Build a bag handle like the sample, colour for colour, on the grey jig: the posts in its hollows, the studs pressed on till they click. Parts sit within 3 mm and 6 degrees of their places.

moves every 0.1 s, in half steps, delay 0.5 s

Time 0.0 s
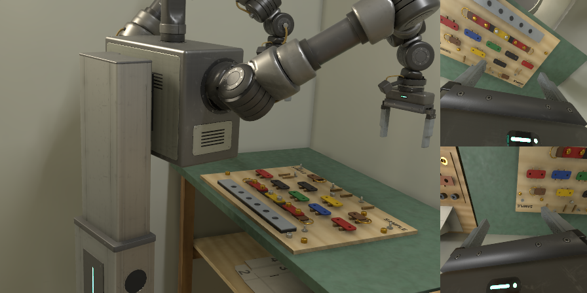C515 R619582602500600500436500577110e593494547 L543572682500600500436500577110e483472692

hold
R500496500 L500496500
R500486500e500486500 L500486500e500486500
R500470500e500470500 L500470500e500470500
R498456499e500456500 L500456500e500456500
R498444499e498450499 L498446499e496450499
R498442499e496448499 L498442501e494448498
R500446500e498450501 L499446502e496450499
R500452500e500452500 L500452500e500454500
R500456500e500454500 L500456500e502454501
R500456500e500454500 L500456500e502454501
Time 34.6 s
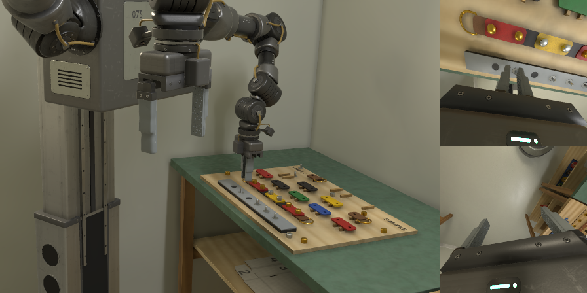C515 R485548450500600500552500585110e425460458 L527635676500600500541500409019e537523724

L570500594e487494509
L569500596
L571500594
L568500593
L570500594
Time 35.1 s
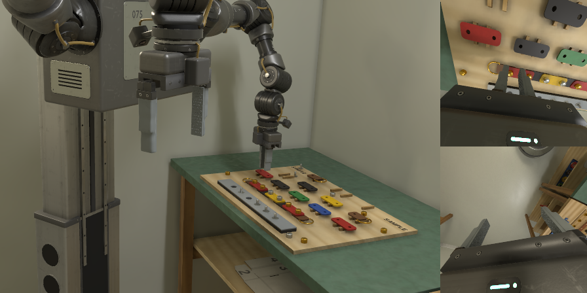C515 R485548450500600500552500585110e425460458 L543634699500600500540500409021e527512730

L570500594
L570502594
L565510588
L559524581
L542536559
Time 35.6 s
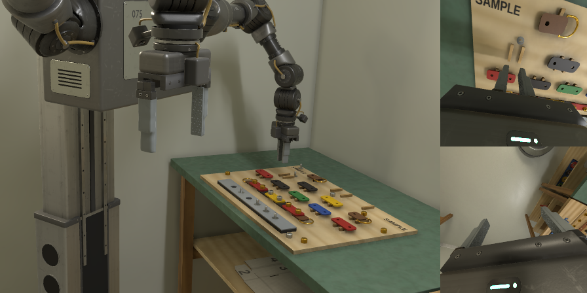C515 R485548450500600500552500585110e425460458 L560634722500600499540499409021e527512731

L523542531
L506534508
L500518500
hold
hold
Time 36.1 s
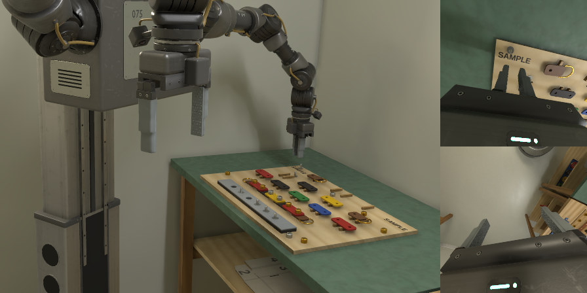C515 R485548450500600500552500585110e425460458 L576636744500600499541499409021e536521725

hold
L502514501
L502526501
L500528500
L500518500
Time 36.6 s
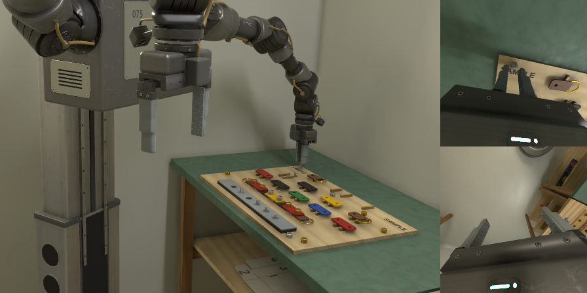C515 R485548450500600500552500585110e425460458 L579642748500600500540500409021e540528721

L500508500
hold
hold
L500500500500498500479
hold
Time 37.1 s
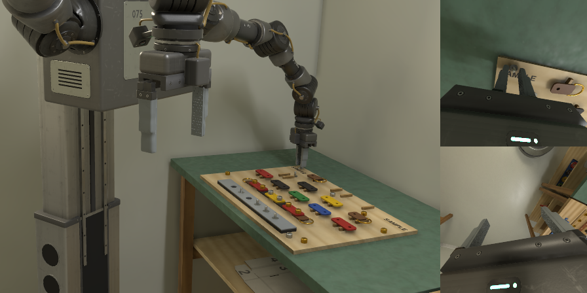C515 R485548450500600500552500585110e425460458 L579646748500600500540500409021e541531720

hold
hold
L498496499
L497480497
L491462489
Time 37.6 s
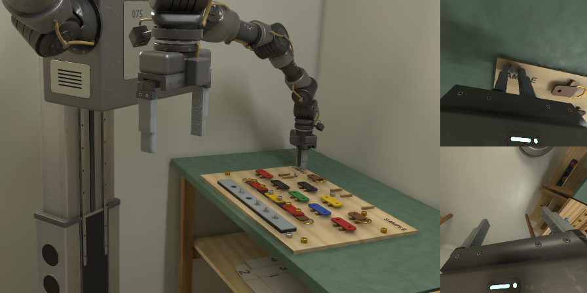C515 R485548450500600500552500585110e425460458 L579647748500600500541500409019e541532719

L466458466
L440468440
L424482423
L421492418
L420498416
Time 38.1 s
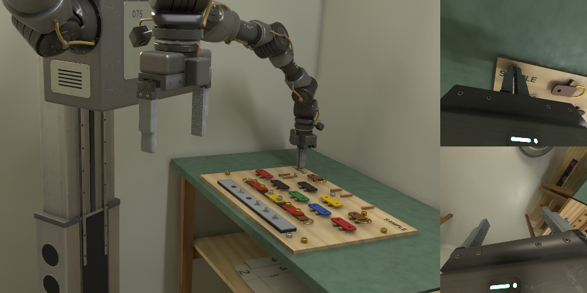C515 R485548450500600500552500585110e425460458 L579646748500600500541500409005e541531720

Re502500501 L421500416e472478517
L421502416e475486514
L421500416
L419500417
L419500417
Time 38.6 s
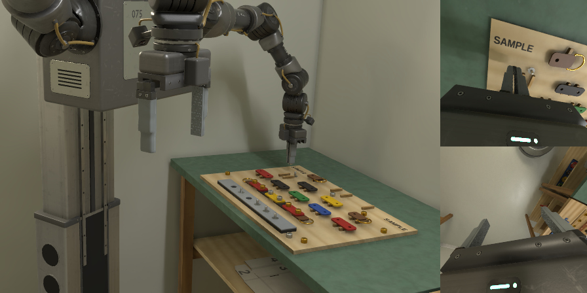C515 R484548450500600500552500585110e425460458 L566639734501600500541500409005e532517728

L420500416
L421500418
L421500418
L420500420
L426502422
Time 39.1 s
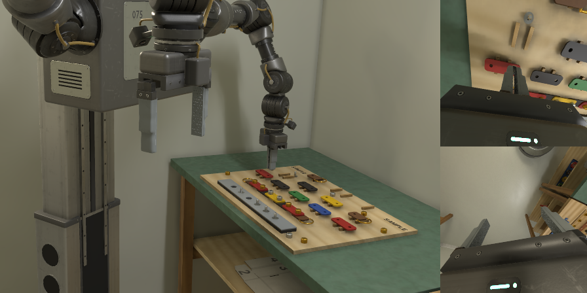C515 R485548450500600500552500585110e425460458 L547639714500600500541500409005e527513731

L432506431
L450512449
L466514466
L484510483
hold
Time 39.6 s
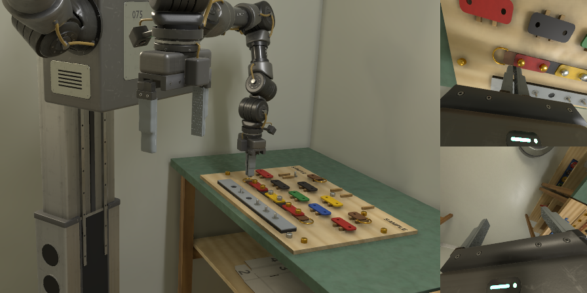C515 R485548450500600500552500585110e425460458 L528640694500600500541500409005e530517729

hold
L500508500
L500514500
L500516500
L500514500
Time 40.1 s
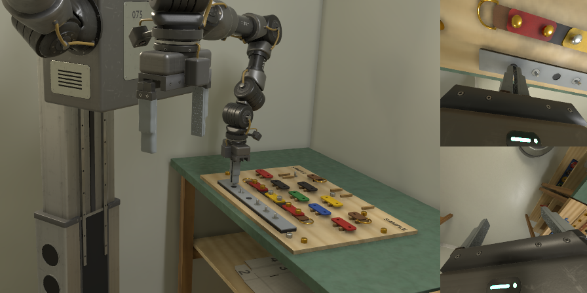C515 R485548450500600500552500585110e425460458 L517642682500600500541500409005e536526725

L499510502
hold
hold
hold
hold
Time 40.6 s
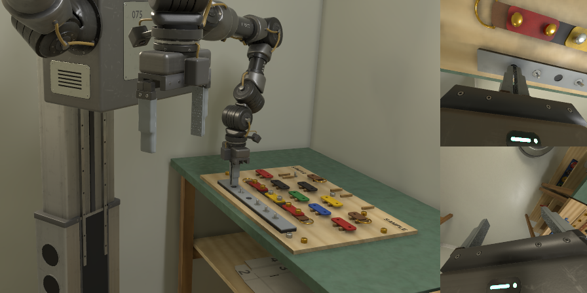C515 R485548450500600500552500585110e425460458 L516644682500600500541500409005e536527724

L500502500500500500510
hold
hold
hold
L500486500
L500462500
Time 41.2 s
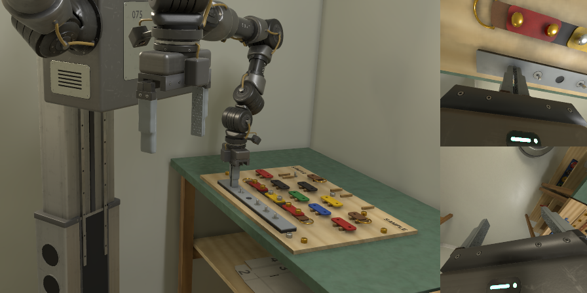C515 R485548450500600500552500585110e425460458 L516645682500600500541500409005e537528724

L519446514
L550448539
L579464559500500500506
L594482572
L600494575e472470517
L600500575e480484511
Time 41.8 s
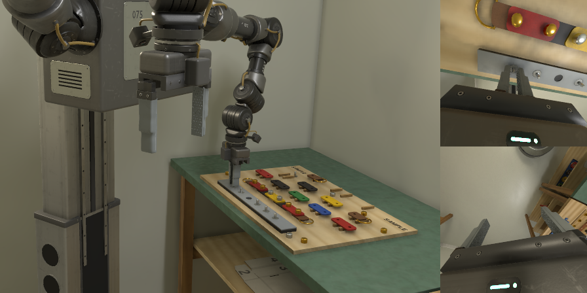C515 R485548450500600500552500585110e425460458 L516642682500600500541500409015e536526725

L600500575e490496506
L600500575
L600500575
L598500575
L594508572
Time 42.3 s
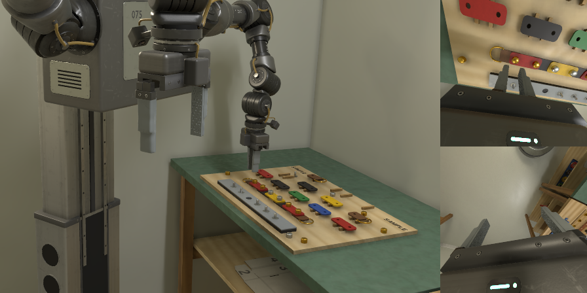C515 R485548450500600500552500585110e425460458 L534635696500600500541500409021e527513730

L590518566
L569530550
L538538529
L512536510
L499520502
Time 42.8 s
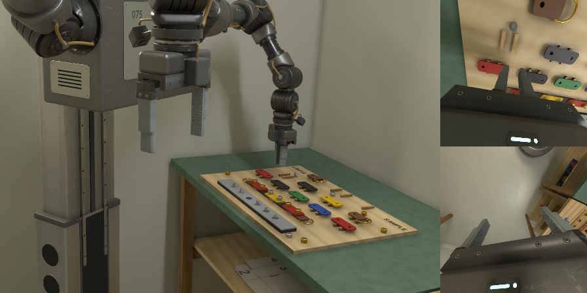C515 R485548450500600500552500585110e425460458 L558635714500600500541500409021e528513730

hold
hold
hold
L500512500
L500524500
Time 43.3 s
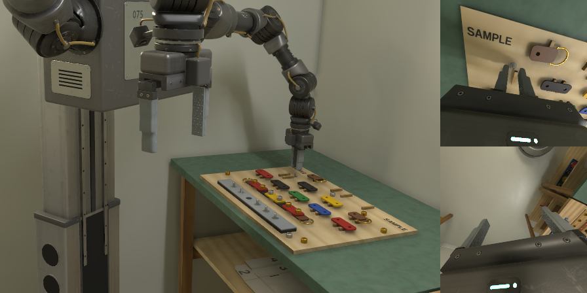C515 R485548450500600500552500585110e425460458 L572642724500600500541500409021e536521725

L500526500
L500520500500500500479
hold
hold
hold
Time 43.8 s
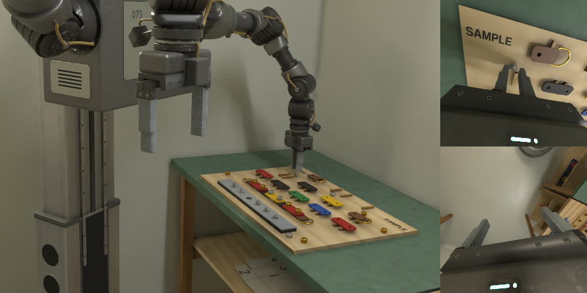C515 R485548450500600500552500585110e425460458 L572643724500600500541500409021e536521725

L500496500
L501478498500502500500
L496458491500506500500
L475452462500522500500
L453462431500540500500
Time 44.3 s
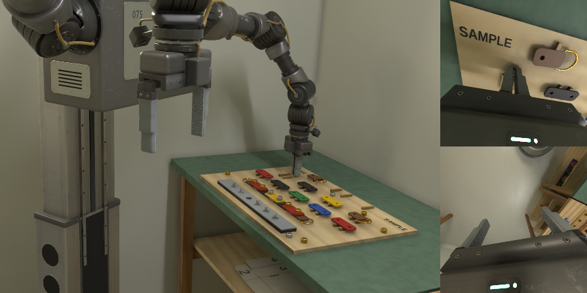C515 R485548450500600500552500585110e425460458 L572647724500600500541500409006e538524723

L440478411500554500500
L437490404500558500500
L436498401499558502500
L435500403499558502500
L435500403499558502500
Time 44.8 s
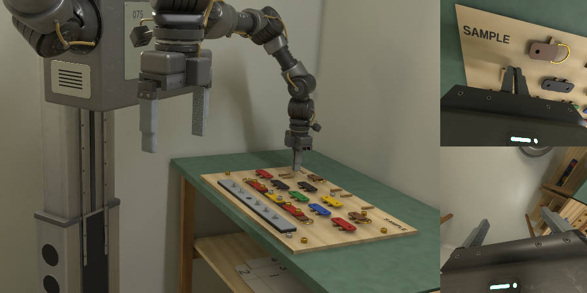C515 R485548450500600500552500585110e425460458 L570641722500600500536500407006e535520726

L436500401498558499500
L436500401500556500500
L435500403500558500500
L436500401500558500500e545546458
L435502403499558502500
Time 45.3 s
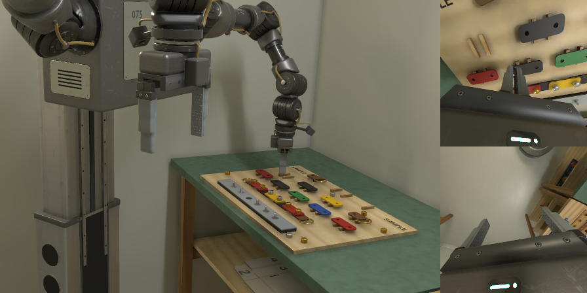C515 R485548450500600500552500585110e425460458 L555638699500600501489501401006e533518727

L441504407499554502500
L446510419499548502500
L461518439500536500500
L475522462500522500500
L488516484500510500500
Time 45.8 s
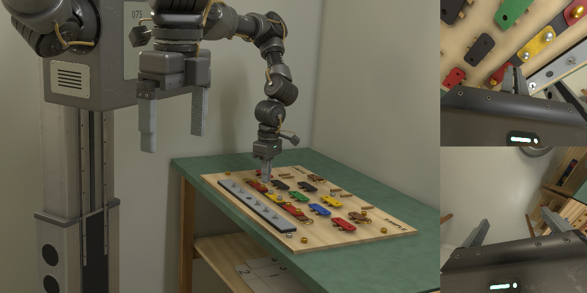C515 R485548450500600500552500585110e425460458 L539638675500600500443501418006e540526721

L495508496
hold
L500500500
hold
L500502500
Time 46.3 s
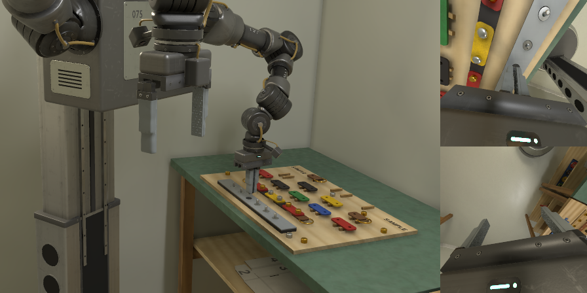C515 R485548450500600500552500585110e425460458 L528641657500600500418500443006e551539708

L500508500
L499514502
L499516502
L499512502
hold
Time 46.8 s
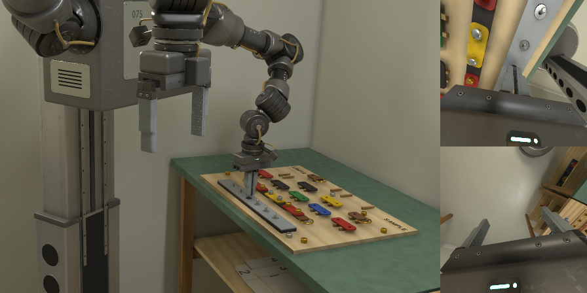C515 R485548450500600500552500585110e425460458 L528642657500600500417500444006e551540707

hold
L500500500500500500510
hold
hold
hold
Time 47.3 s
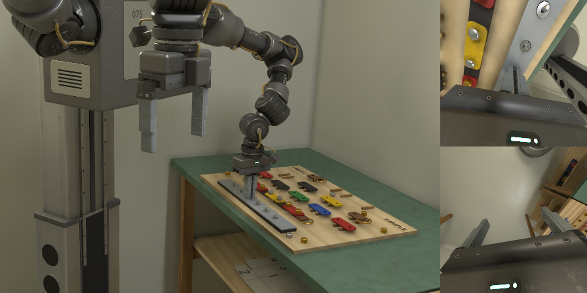C515 R485548450500600500552500585110e425460458 L528645657500600500417500444006e551542707

L500496500
L500476500
L507452504
L531446529500502500500
L561458558500502500527
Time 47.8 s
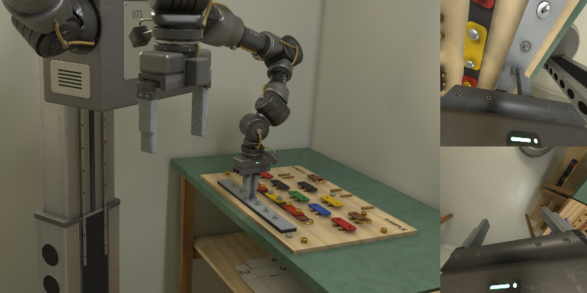C515 R485548450500600500552500585110e425460458 L528645657500600500417500444016e551542707

L580476580500504500500
L588490587
L588498587500504500500
L589500585500504500500
L589498585500504500500
